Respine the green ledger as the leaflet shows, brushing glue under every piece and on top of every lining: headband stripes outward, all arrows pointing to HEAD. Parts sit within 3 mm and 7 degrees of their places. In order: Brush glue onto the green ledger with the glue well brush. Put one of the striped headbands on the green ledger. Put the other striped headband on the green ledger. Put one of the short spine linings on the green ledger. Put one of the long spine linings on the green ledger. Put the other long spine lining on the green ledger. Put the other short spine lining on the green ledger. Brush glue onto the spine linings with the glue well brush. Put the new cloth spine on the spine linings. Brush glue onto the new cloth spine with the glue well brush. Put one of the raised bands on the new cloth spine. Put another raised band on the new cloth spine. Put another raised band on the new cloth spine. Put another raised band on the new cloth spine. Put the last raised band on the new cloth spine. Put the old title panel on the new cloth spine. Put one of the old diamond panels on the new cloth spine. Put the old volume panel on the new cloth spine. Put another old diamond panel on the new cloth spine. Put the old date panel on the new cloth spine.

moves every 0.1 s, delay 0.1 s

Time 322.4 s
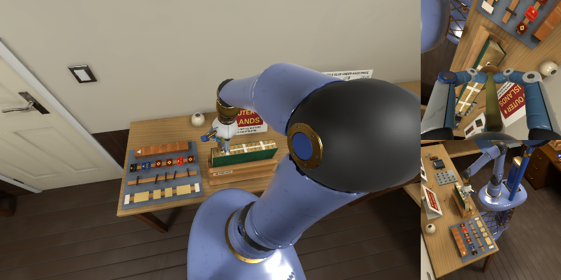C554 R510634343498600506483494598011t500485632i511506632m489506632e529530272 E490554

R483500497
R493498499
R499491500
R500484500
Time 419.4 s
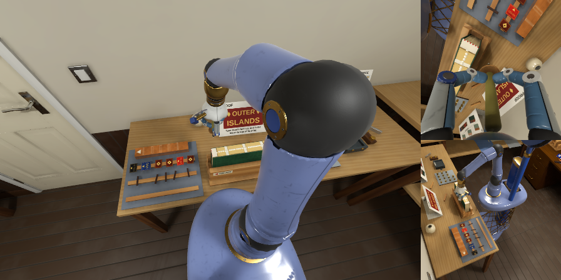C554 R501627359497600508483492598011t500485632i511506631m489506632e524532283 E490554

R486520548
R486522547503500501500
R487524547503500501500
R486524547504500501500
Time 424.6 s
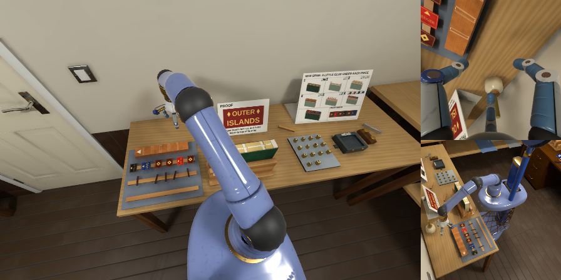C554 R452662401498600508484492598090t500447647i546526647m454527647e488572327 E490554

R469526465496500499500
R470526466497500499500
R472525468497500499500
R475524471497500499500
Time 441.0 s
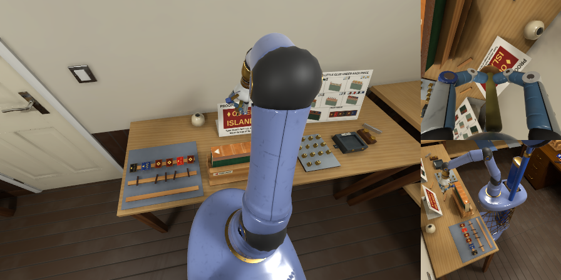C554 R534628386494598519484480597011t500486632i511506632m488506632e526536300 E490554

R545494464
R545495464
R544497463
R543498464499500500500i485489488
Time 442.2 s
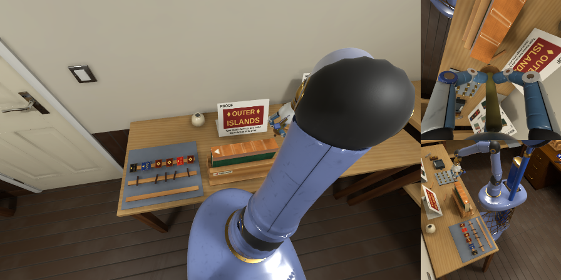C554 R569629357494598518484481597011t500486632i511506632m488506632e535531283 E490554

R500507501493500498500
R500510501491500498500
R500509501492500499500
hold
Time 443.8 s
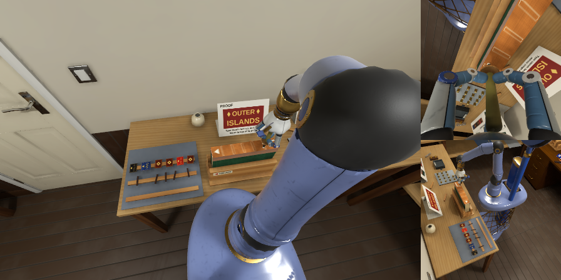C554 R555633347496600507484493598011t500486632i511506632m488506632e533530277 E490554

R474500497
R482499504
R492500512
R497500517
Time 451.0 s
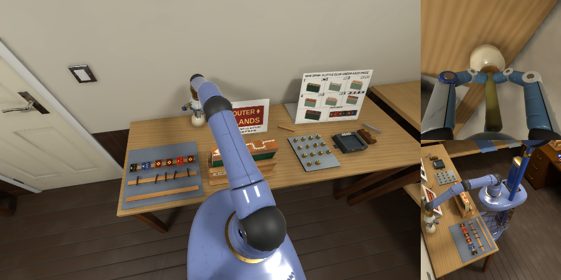C554 R480679431493598518484481597011t500486632i511506632m488506632e505594345 E490554

Rt500503498i497498499m503498499
Rt500499500i501500500m500501500
Rt500499500m499501500
Rt500498499i501501499m498501499
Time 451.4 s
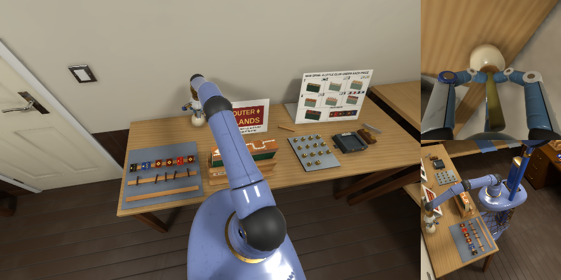C554 R480679431493598518484481597013t500484633i512506633m487507633e505594345 E490554

Rt500498499i501501499
Rt500494500i506503500m495502500
Rt500490501i510506500m491505500
Rm492505501
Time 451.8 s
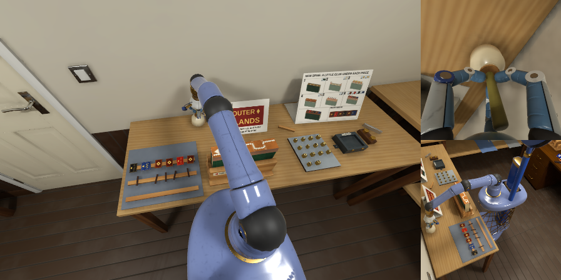C554 R480679431493598518484481597022t500480632i516508632m484508632e505594345 E490554

hold
hold
Rm499501500
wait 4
R500489500t500506500i496498500m504498500
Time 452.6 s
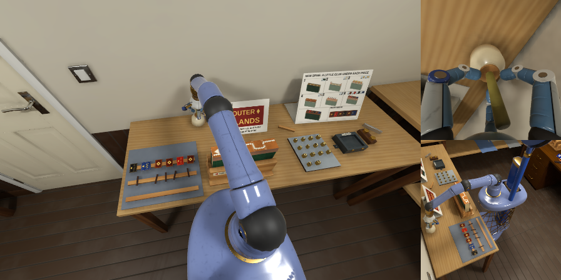C554 R480679431493598518484481597037t500473633i523513632m477513633e505594345 E490554

R500476500
R500461500t500505500i496498500m504498500
R500452499500499500500t500503500i496498500m504498500
R499450492500496499500t500503500i496498500
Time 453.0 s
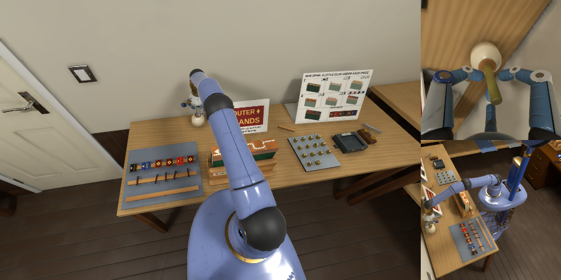C554 R480670431493598518484481597028t500479633i520511632m481511633e505589344 E490554

R498456484499492498500t500502498i496498498m505497498
R497473473499486497500t500501500i499499500m501499500
R497491466498482497500t500502499i496498498m504497498
R496501462498481497500t500506497i491495495m509495495
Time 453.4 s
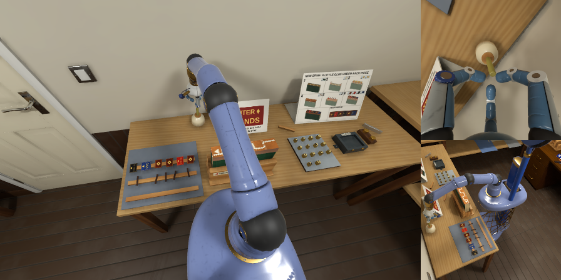C554 R479653425493598517473482594020t500481632i516509631m485509632e506575338 E490554

R496504462498481497500t500500501i501501501m499501501
R496507462498480497500
R496509462499480497500t500497502
R496513462499481498500
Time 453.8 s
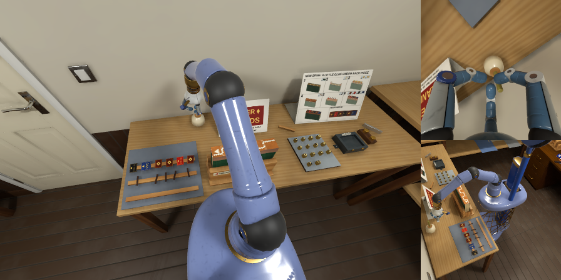C554 R478654410493599514447485583017t500483632i514508631m486508631e507562330 E490554

R496515462498481498500
R496517462498481498500
R496517463498480498500
R496518462498480498500
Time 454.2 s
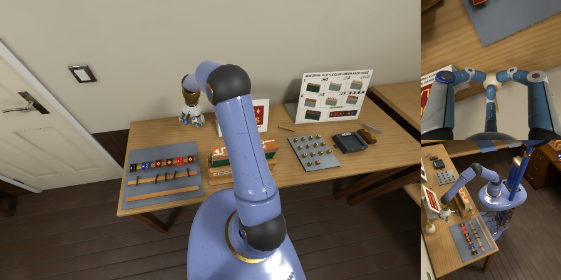C554 R475661394493599511425487565021t500482633i516509632m484509633e508556324 E490554

R496518462498481498500
R496518462498481498500
R496518463498480499500
R496518463498480499500
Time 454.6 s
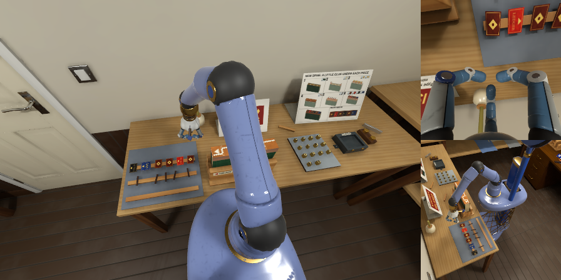C554 R474668378493600507410491542021t500482633i516509632m484509633e509552321 E490554

R496518463498481499500
R496518462499481498500
R496518462499481498500
R496517462498480498500
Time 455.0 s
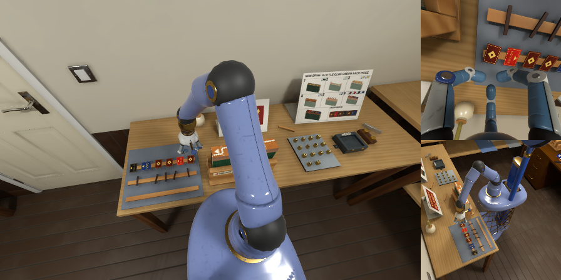C554 R472676362494600504401493515021t500482633i516509632m484509633e508551319 E490554

R496517462498480499500
R496517464499481499500
R496518467499483499500
R497519477499488499500
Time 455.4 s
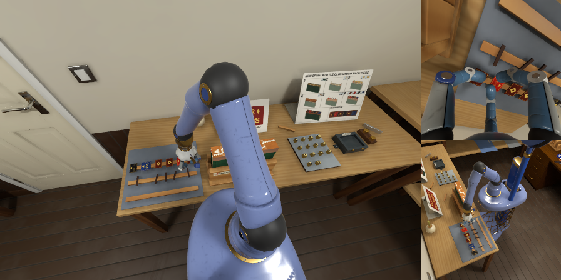C554 R470684347495600501401495486021t500482633i516509632m484509633e505552318 E490554

R499518487499494499500
R500511495
hold
R500500500500500500500
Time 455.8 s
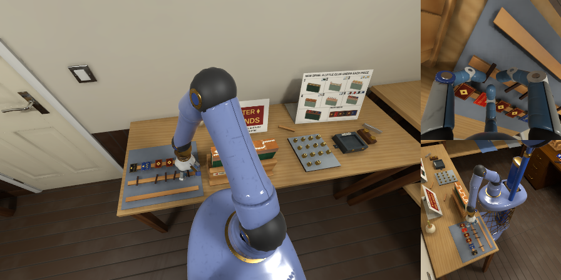C554 R469691340497600499403497475021t500482633i516509632m484509633e500555319 E490554

hold
R500501501
R500504502500501500500
R501508502
R500510501500501500500
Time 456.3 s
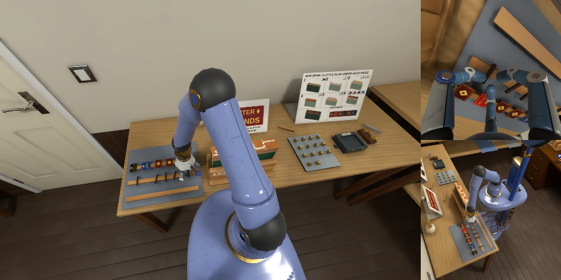C554 R469691340497600499403497475021t500482633i516509632m484509633e500556320 E490554

R500509500
R500505500
hold
hold
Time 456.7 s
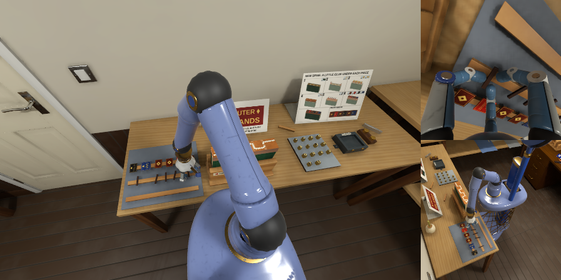C554 R469695340497600499403497476021t500482632i516509632m484509633e498558322 E490554

Rt500505501i496498500m504497500
hold
Ri496497500m504497500
Rt500499500i499499499m501499499
Rt500501499i497498498m503498497
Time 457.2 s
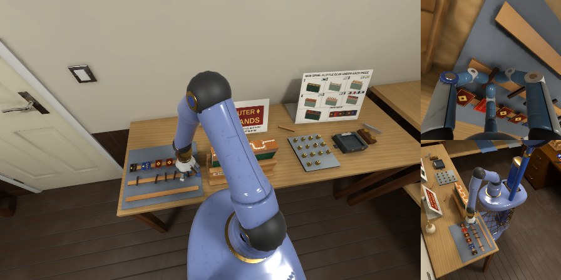C554 R469695340497600499403497476013t500486632i513508633m488507633e498558322 E490554

Rt500501498i497498497m504498496
R500497500t500503499i497498498m504498498
R500491500
R501482500t500503499i498498499m502497499
R503473500t500504498
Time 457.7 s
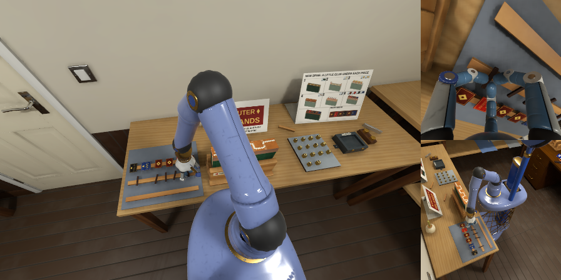C554 R469693340497600499403497476009t500487632i510507631m491507631e499557321 E490554

R506469500i498497499m502496498
R508468501
R508468501e517480482
R508467501500501500500
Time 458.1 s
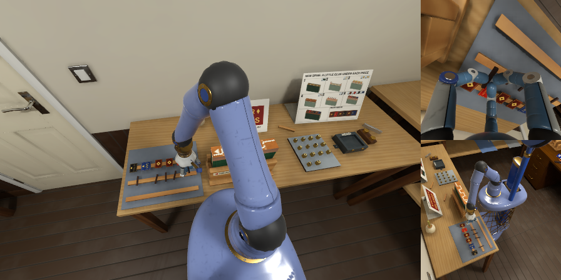C554 R471681341497600499403497476008t500487632i509507631m491507631e506549315 E490554

R508467501
R508468501
R508468501499500499500
R509468501
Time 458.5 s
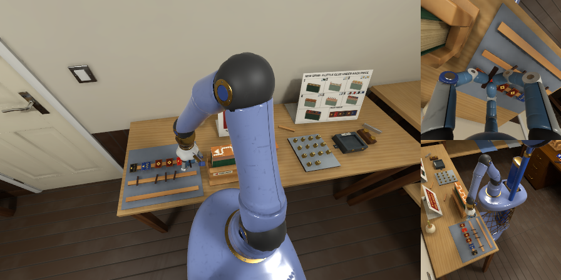C554 R475668341496600500403496477008t500487632i509507631m491507631e513541306 E490554

R509468501t500505497m501495499
R510469501500501500500
R511469501
R513470501499501499500
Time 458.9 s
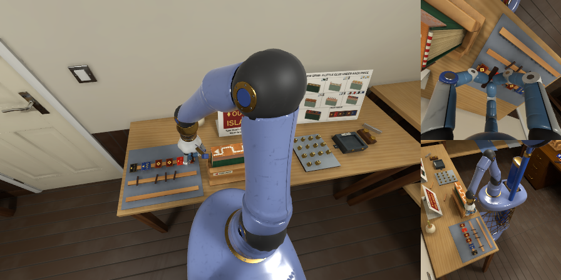C554 R479654341497600500403497478008t500487632i509507631m491506632e519536297 E490554

R517473502499501499500i500497499m500495498
R522477502500501499500
R527482502500501499500
R530487502500502499500
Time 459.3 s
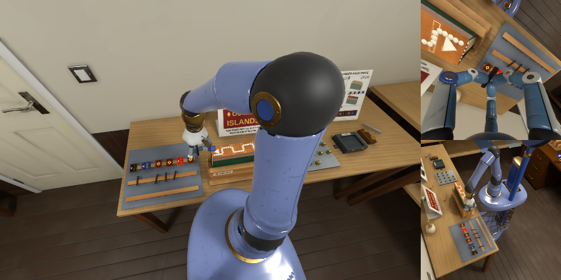C554 R486643341498600500402498479008t500487632i509507631m491506632e523532287 E490554

R531493503
R533497503500502499500
R534500503
R533501503500502498500i501496500
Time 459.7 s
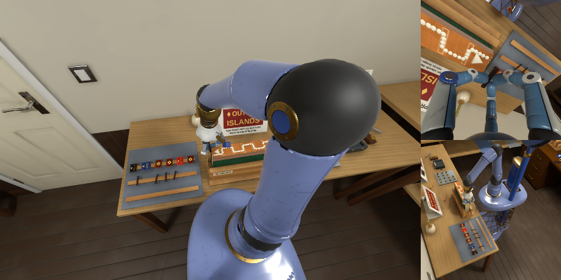C554 R499639342498600500402498481008t500487632i509507631m491506632e526531281 E490554

R527505502
R517511501
R507512500
R502507500
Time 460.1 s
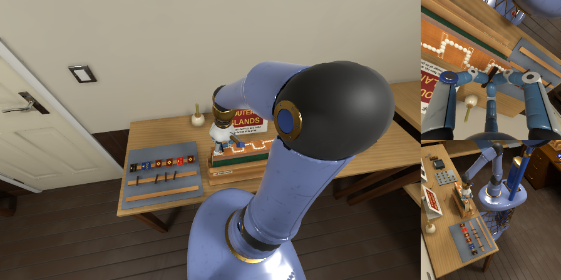C554 R510642343499600500401499483008t500487632i510506632m491506632e528531281 E490554

hold
hold
R500503500
R500507501500501500500
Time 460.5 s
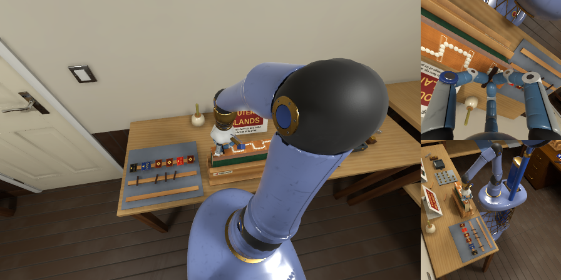C554 R510644343500600500401500483008t500487632i510506632m491506632e528531282 E490554

R500508501
R499508500
hold
hold
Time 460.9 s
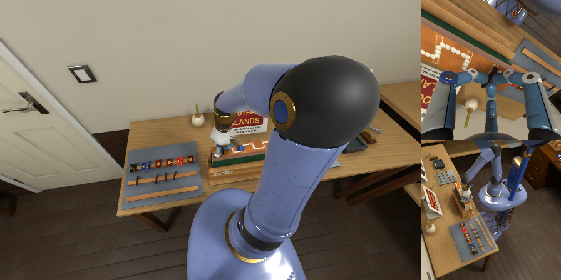C554 R510647343500600500401500484008t500487632i510506632m491506632e528531284 E490554

hold
R501502500
R501503500
hold
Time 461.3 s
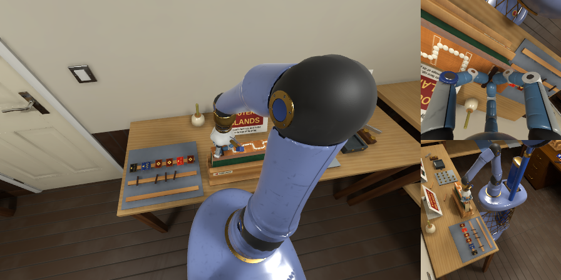C554 R510648344500600500401500484008t500487632i510506632m491506632e528532285 E490554

R500501500
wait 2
Rt500503498i500498499m500498499
Rt500501500i499500500m500500501
Rt500499500i501501500m499501500
Rt500498500i502501500m498501500
Rt500497500i503501500m497501500
Rt500496500i503501500m497502500
Ri504502500m496502500
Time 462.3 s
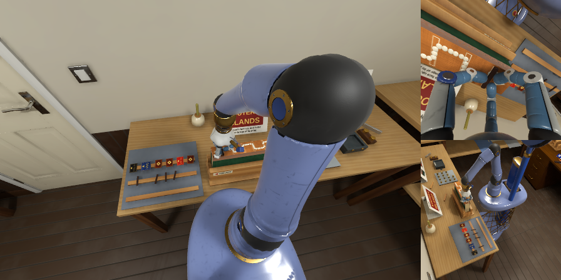C554 R510648343500600500401500484013t500484632i511508632m489508632e528532285 E490554

Rm496502500
Ri503501501m497501501
Rm498500501
hold
hold
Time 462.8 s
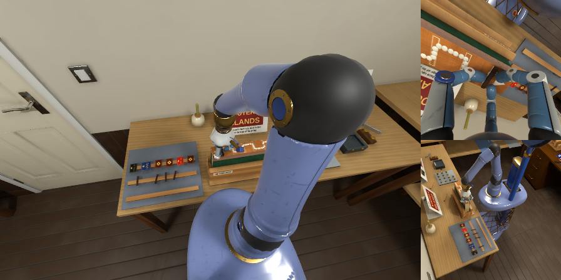C554 R510648343500600500401500484020t500482632i515509632m485509632e528532285 E490554

R496496499
R492493498
R491497498
R493503499
R496504500
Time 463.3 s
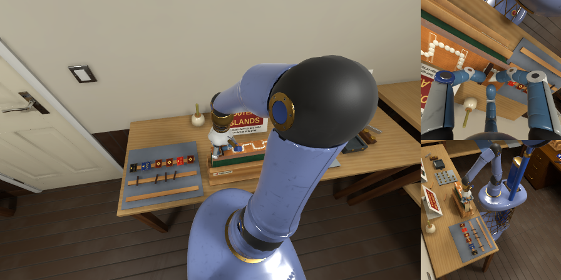C554 R508646343500600500401500484021t500481632i516509633m485509632e527531284 E490554

Rt500500501
hold
Rt500499502
hold
Rt500499503
R500500500
R500492500t500498503
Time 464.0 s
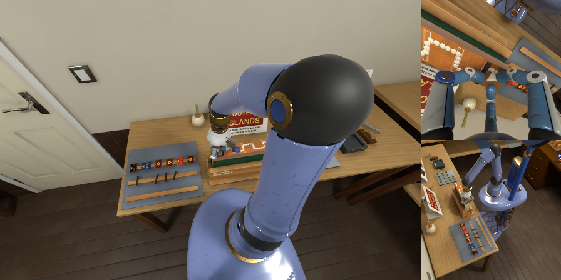C554 R507647343500600500401500484020t500482631i516509633m485509632e527532285 E490554

R497484499
R483480498500502501500t500499500
R466483496500504501500t500501499
R454493495500506500500
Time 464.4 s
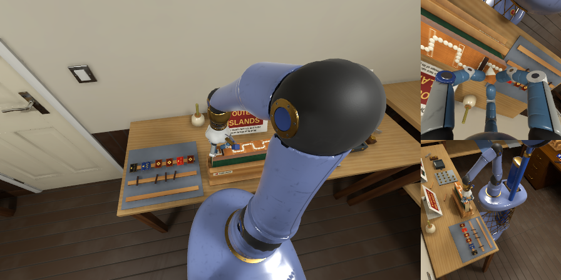C554 R504642343500600500401500485021t500481634i516509633m485509633e527531281 E490554

R449505494500507501500t500501499
R451519495500506501500t500500499
R456531495499505501500
R462540495500505502500
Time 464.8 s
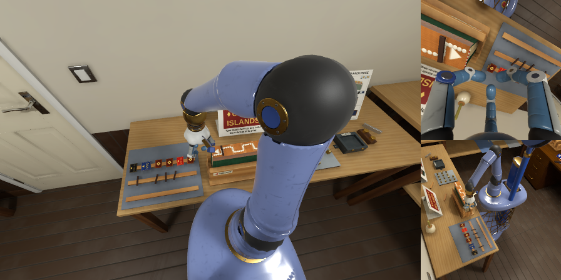C554 R485643340500600500400500494020t500482633i516509633m485509633e523532287 E490554

R467545496500504502500
R470547496500504502500
R470548497501504501500
R471548496501504501500
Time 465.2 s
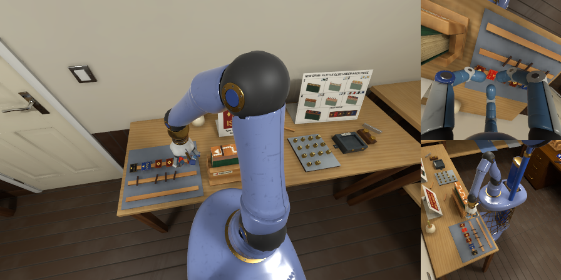C554 R470661339498600499400498500021t500481633i516509633m485509633e513539302 E490554

R471547496501503501500
R473545497501503502500
R475543497501503502500
R484534498
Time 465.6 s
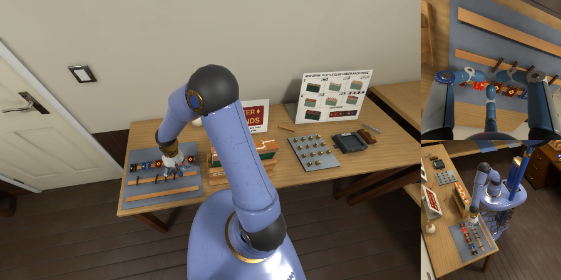C554 R457680337498600500400498505021t500481633i516509633m485509633e498551313 E490554

R493524499
R499513500
R501505500500501500500
hold
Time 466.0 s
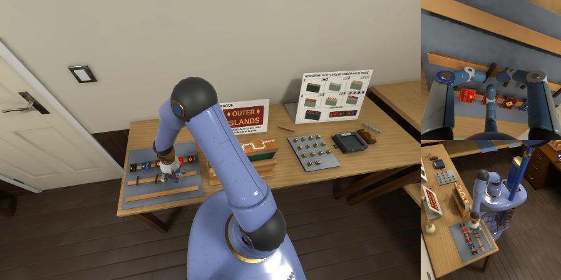C554 R453691337496600500400496507021t500481633i516509633m485509633e490558316 E490554

R501500500500500500500
hold
R500504501
R499508501500501500500
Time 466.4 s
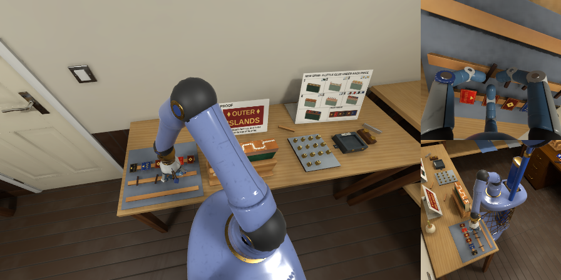C554 R453691337497600500400497507021t500481633i516509633m485509633e490558316 E490554

R499510501
R500508500
R501505500
hold
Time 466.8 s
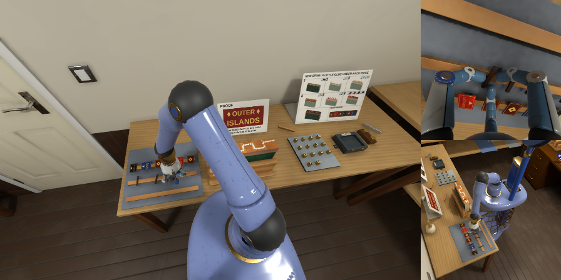C554 R453695337497600500400497508020t500482632i516509633m485509633e488561318 E490554

R500501500
hold
Rt500502501i498499500m502498500
Rt500504501i496497500m504497500
hold
Rt500504501i496498500m503498500
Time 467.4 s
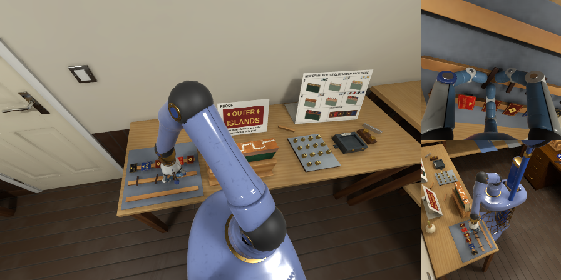C554 R453695337497600500400497508014t500485632i513508632m487507633e488561318 E490554

Rt500499500i499499499m502499499
Rt500501498i497498497m504498496
R499500500
R500493500t500503499i496498498m505497497
R501485500t500502500i498499499m503498499
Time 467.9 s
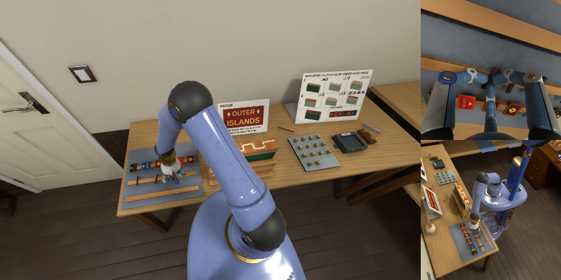C554 R453695337497600500400497508010t500486631i510506631m489506631e488561318 E490554

R506477500m501498500
R512472501500499500500t500503499i500498500
R516469502500498500500i499498500m501498499
R518469503500498500500t500504498i499497499m502497498
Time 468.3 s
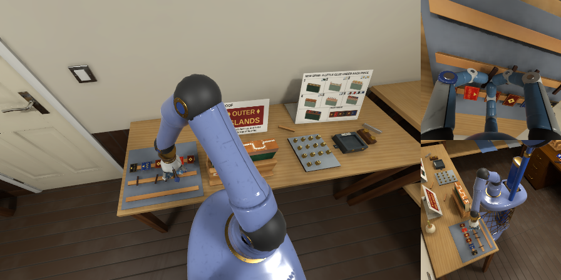C554 R455686337496600500400496508008t500486632i509506630m491506631e494555315 E490554

R518470503500498499500i498497498
R517471502499498499500
R518471502499498499500
R518470503m503497498
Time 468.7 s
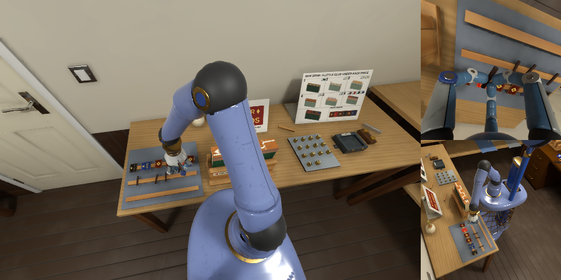C554 R463674338497600501400497505007t500486632i508506631m492506631e504546310 E490554

R518470503500498500500
R518470502
R518470502499498499500
R518470503499498499500
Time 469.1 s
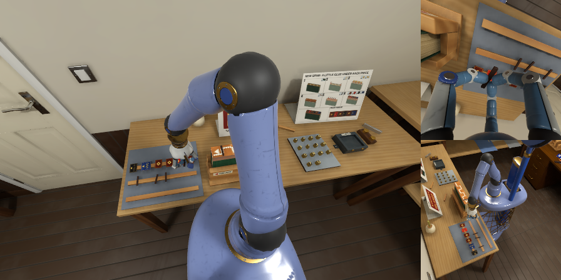C554 R470661339497600501400497502007t500486632i508506631m493506631e514539302 E490554

R518471503
R520472503500498499500
R522474503500498499500
R525476503499497499500
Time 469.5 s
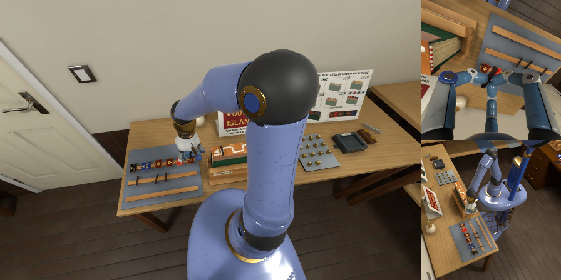C554 R478649340498600501400498500007t500486632i508506631m493506631e520534293 E490554

R528481504499497499500
R531486504500497500500
R533491505500497499500
R534495504500497499500
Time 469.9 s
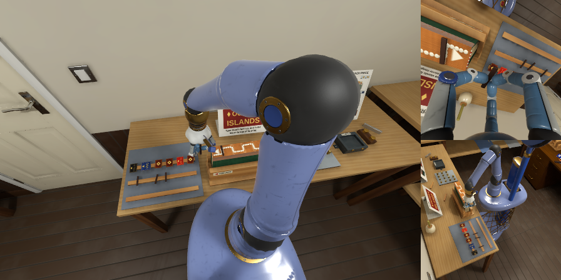C554 R490641341498600500400498495007t500486632i508506631m493506631e525532284 E490554

R534498505500497499500
R535499504500497499500
R535500504500496499500
R534500504500496499500
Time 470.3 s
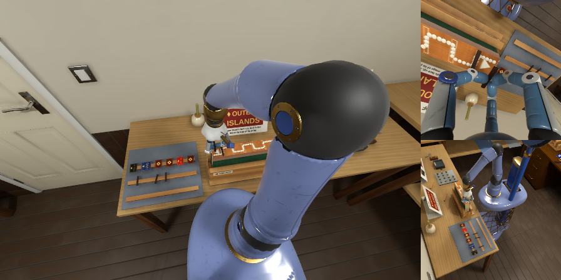C554 R504639343498600500400499491007t500486632i508506631m493506631e527531280 E490554

R534500505500497499500m500497499
R533502504500497499500
R524508503
R513513501500499499500m501497498
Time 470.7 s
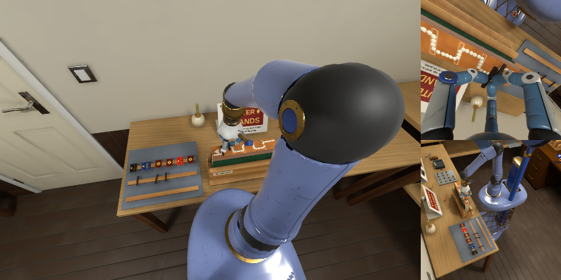C554 R518640345499600500401499486007t500486632i508506631m493506631e529531279 E490554

R505511501
hold
hold
hold
